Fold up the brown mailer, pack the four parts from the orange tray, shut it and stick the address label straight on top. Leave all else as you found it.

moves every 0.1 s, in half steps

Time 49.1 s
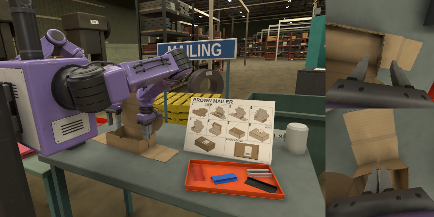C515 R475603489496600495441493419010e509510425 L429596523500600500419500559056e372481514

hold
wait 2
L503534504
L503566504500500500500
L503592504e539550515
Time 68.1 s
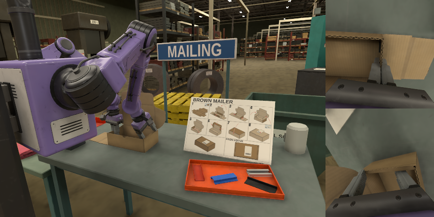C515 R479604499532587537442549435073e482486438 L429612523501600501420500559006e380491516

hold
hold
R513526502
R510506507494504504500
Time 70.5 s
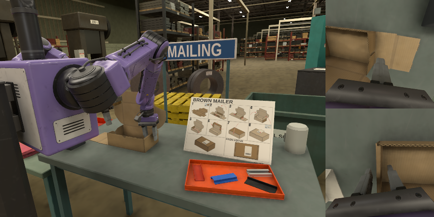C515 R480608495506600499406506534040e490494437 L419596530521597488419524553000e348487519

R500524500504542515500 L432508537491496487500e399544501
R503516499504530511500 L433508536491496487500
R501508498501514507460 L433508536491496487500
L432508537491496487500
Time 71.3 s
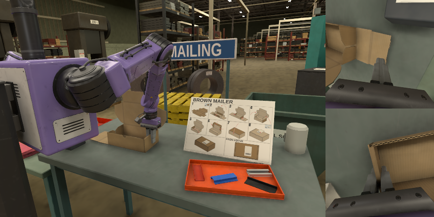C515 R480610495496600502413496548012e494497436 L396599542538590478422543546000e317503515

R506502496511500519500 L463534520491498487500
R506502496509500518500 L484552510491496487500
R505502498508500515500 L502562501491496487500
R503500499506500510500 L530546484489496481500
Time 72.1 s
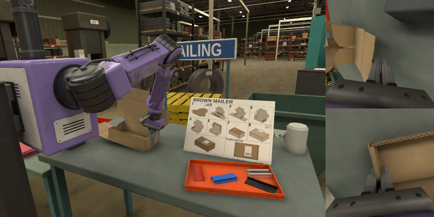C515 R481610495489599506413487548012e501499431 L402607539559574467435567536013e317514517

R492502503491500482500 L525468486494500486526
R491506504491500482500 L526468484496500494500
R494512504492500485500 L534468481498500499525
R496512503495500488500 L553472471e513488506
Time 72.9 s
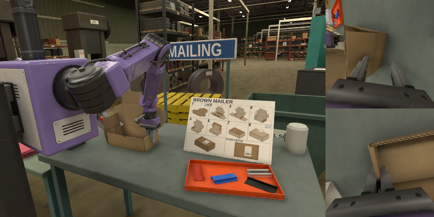C515 R480610495500600500412500548012e492497437 L418599530562571466438571534057e322512519

L577498458500500500505
L568498463
L564498465501500503500
R497512501 L550508471507502513500
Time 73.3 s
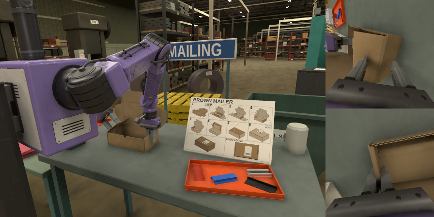C515 R480610495500600500412500548012e492497437 L432598522561571466437570534061e332509523

L533520483513502527500
L514532494520502537500
L507534499522500540500e618422492
Re504510500 L504536500524500541500e625428482
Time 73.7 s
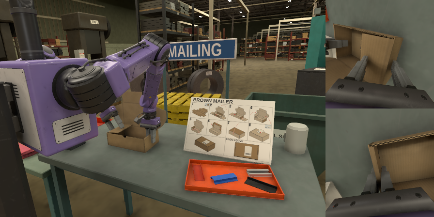C515 R480611495501600500412501548012e492497437 L434602520545586475425552542062e349498523

L503530504524500541493e630432469
L497526505523502543500e632436455
L497520505521500542492
L495520506521500542500
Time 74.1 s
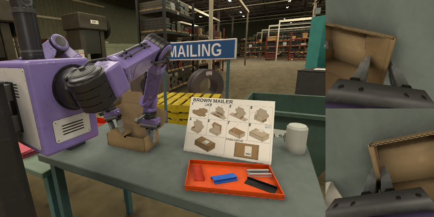C515 R480611495501600500412501548012e493497437 L434606520522597487416526547048e371487517

L496518507522500540490
L493518510523500538492
L494516508522500536494
L490514511521500535500
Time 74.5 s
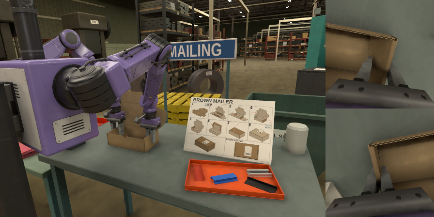C515 R480611495500600500412500548012e493497437 L433608521502600499413502549040e390482505

L487510512519500534500
L494506508512500524500
hold
hold
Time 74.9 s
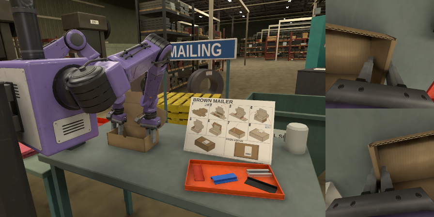C515 R480611495500600500412500548012e493497437 L431609522487599508413485548034e400483497

L503504504
hold
hold
L493508510507502513500
L486512515511502523490
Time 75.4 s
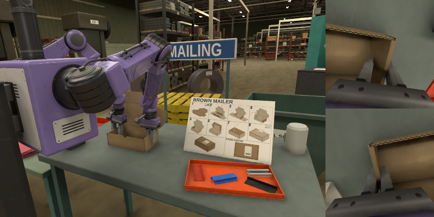C515 R480611495500600500412500548012e493497437 L431609522484598510414481548034e401483497

L487512518511502523490
L491508513506500514467
hold
L491510509504500506500
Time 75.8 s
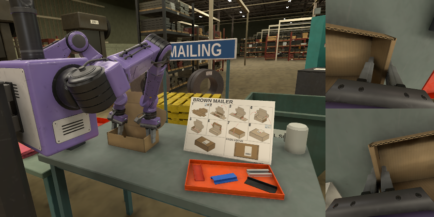C515 R480611495500600500413500549012e493498437 L430609523481597511415478548031e403485495

L492510507499500497500
L497512505491500487500
L501512503488500479500
L509514500487500478500
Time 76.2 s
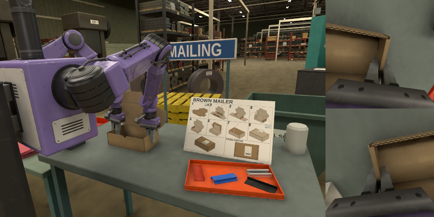C515 R480611495501600500413500549012e493497437 L430609524492600505413491549013e397483500

L506516501497500496500
L501518503509498518500
L497520505519500534500e573524447
L497524505522500540500e576534446
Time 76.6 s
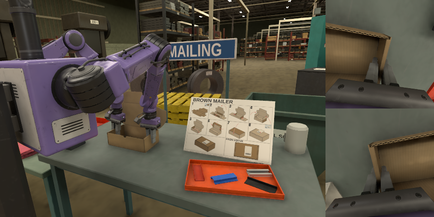C515 R480611495501600500413500549012e493498437 L429609524486599508414484548016e398483499

L497524505518500531500
hold
L501522503
hold
hold
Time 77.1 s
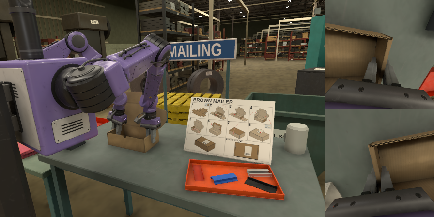C515 R480611495501600500413500549012e493498437 L429609524478597513416475547019e403485496

R501508503 L501512503
R503502504 L501504503
R503496504 L501494503
R504488500 L504488500
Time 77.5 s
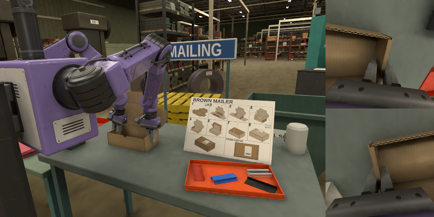C515 R481611496500600500413500549012e493497436 L429609524478597513416475547019e403485495

R514488480499502502500 L518488487504504509500
R524488456498506499500 L531492469503508508500e521506481
R532492440498510499500 L542498456504510506500e521512484
R537494436498510499500 L548500453504512506500e519516489
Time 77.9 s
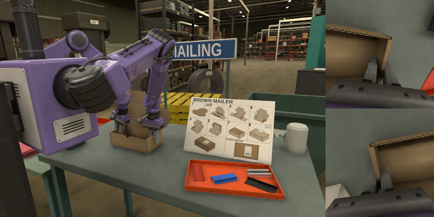C515 R484609490500600500414500551012e496494433 L434607520478597513417474550019e404484493

R539496437500510500500 L550502454505512507500e521520490
R536498442500510500500 L548504457505510507500e520522492
R525504459 L533510470504508506500e517524497
R511510479 L514516485e515524501
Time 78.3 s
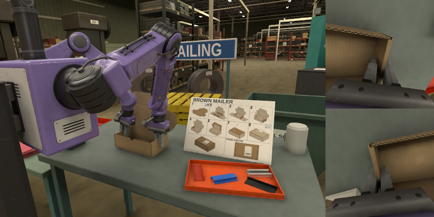C515 R491610479499600500417499556012e500490427 L443608512478597515421474555019e406487494

Le512518499
R496504503 L496510503
R496502503498500499500
hold
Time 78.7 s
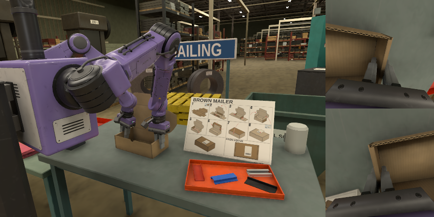C515 R491611479501600500418500557012e499490427 L443609512480597515420475555019e406488495

hold
R498502504499500502524 L499502502504500509517
hold
L498502504
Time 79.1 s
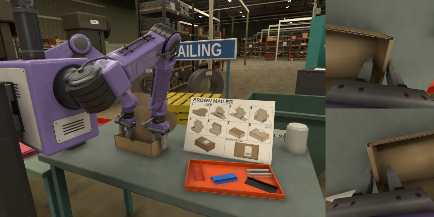C515 R491611479500600500418500557036e499490427 L443610512478596515421473555036e406489494

hold
R499496497 L497496501500500500500
R499472497 L503474499493500487500
R500444500 L508448497482500473500
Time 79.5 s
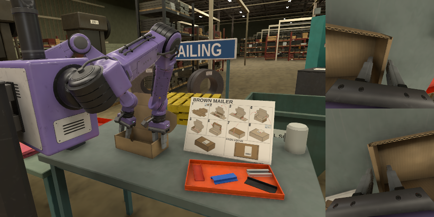C515 R491610479500600499418500557036e500490427 L443609512478596515421473555036e406488494

R502420501 L515426496476500463500
R500418500 L514424494472502462500e393452561
R500440500500502500500 L509446496480502472500e421472546
Le455490527
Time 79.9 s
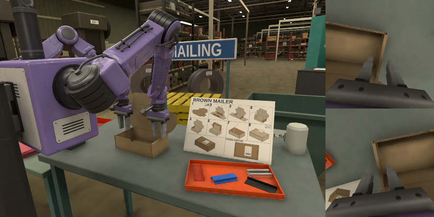C515 R491596479500600500418500557036e499481421 L445596511500600501418499558036e390479503

hold
R503502499500500500464 L504500500500500500464
hold
hold
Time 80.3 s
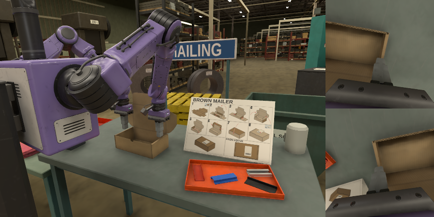C515 R492596479500600500418500557000e499481421 L446596511500600500418500558000e389479504

hold
R499502502 L497502501
R502514501 L499516502
R502528501e505518512 L500528500
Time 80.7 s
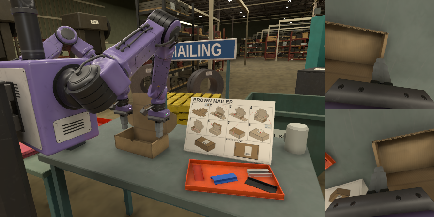C515 R491596479500600500418500557000e499481421 L445596511500600500418500558000e389479504

R503534499e506524514 L500534500
R501532498 L498532499
R502530496 L497530501
R504536497 L496536503
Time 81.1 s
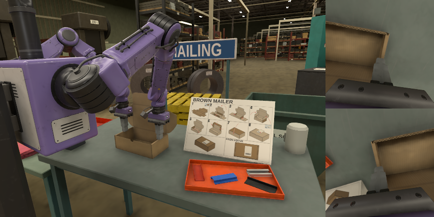C515 R491599479500600501418500557000e500483423 L445599511501600501418500558000e391481504

R504538497 L496538503
hold
hold
R504532497 L496532503
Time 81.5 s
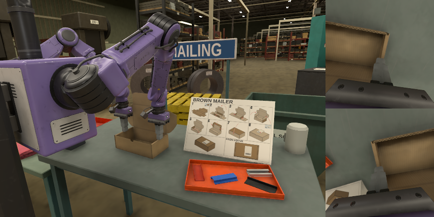C515 R491599479500600501418499557000e500484423 L445599511501600501418501558000e391482504

R502508496 L499508502
R501482498 L500484500
R500478500 L500478500
R498478499 L500478500
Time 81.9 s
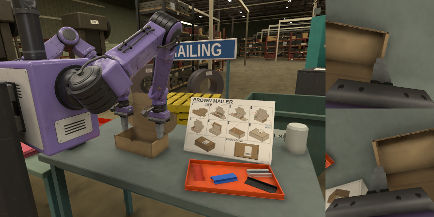C515 R492597480500600500418500557000e499482421 L445597512500600500418500558000e390480503

L497488496500500500500
hold
R502500501
hold
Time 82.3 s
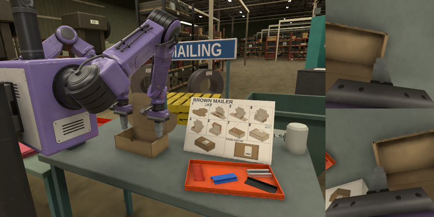C515 R491596479500600500418500557000e499481421 L445596511500600500418500558000e389479503

hold
R499498497 L499498497
L496498496
R500498496 L497498496
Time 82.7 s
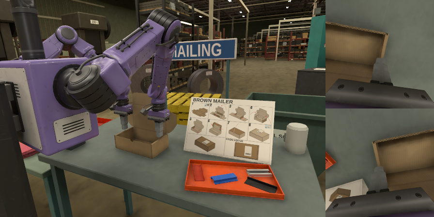C515 R491596479500600500418500557000e499481421 L445596511500600500418500558000e389479503

hold
hold
hold
hold
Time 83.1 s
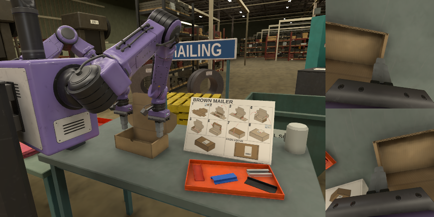C515 R492596479500600500418500557000e499481421 L445596511500600500418500558000e389479503

R513486473500492500500e515490470 L482478509499500497530
R530474444500486500500e528480440 L462456519497500496500
R550476409500476500500e540476411 L439442532495500493500
R557488390498472499500e543482401 L426446537494500490500
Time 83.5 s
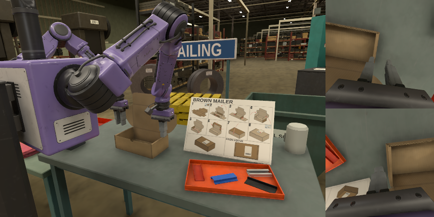C515 R497593469500600500413500550000e503478412 L438589515503600498418503558030e381475505

R563502379498470499500e545492393 L419452542492500489500
R566506381498468499540e543500387 L423458542492500489500
R571514386500468500540e540510386 L446470531
R576520388498468499540e536520388 L472486515
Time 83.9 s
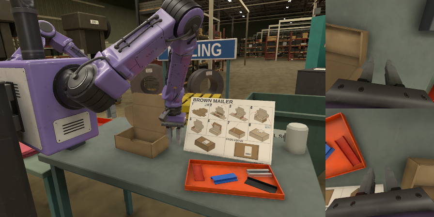C515 R509594449500600501405500532040e511478393 L426582521509599494419511557030e362472509

R582528391498468499526e530530392
R585532393498468499500e526538394
R588536396498468499500e519544395
R582534403498470499500
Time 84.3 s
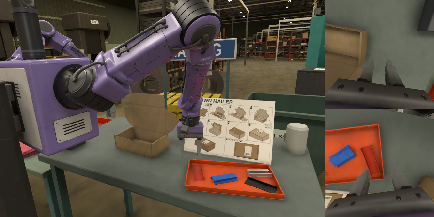C515 R523599430500600500401500514053e515484373 L426582521509599494419510558030e361472509

R557524430498480499500
R530512463498490499500
hold
hold
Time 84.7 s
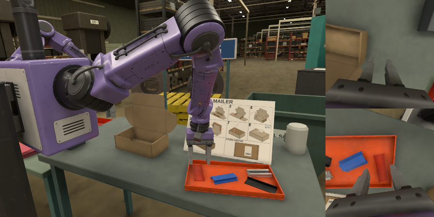C515 R528601424500600500400500507053e516488365 L426582521509599494419510557030e361472509

hold
hold
hold
R499498497 L499498497
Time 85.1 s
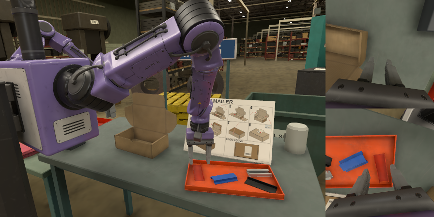C515 R528601424500600500400500507053e516487366 L426582521509599494419510557030e361472509

R499498497 L497498496
R499498497
hold
hold
hold
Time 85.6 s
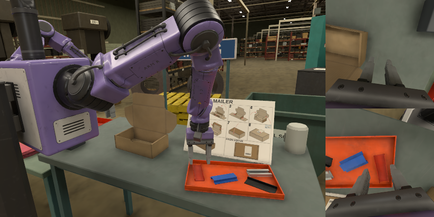C515 R528601423500600500400500507053e516487365 L426582521508599494419510558030e361471508

R498534495
R496566491e521536515
R496584489
R498574495
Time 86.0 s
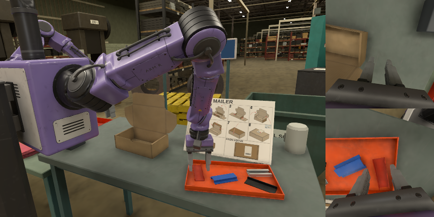C515 R528610422500600499400500507053e519492368 L426582521509599494419510557030e361471508

R501548498
hold
hold
hold
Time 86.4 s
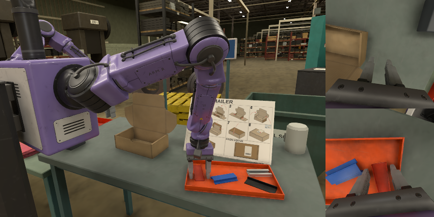C515 R528616422500600500400500507053e520495371 L426582521508599494419510558030e361471508

R498500499500500500460
R500500500500500500460
R500500500500500500460
hold
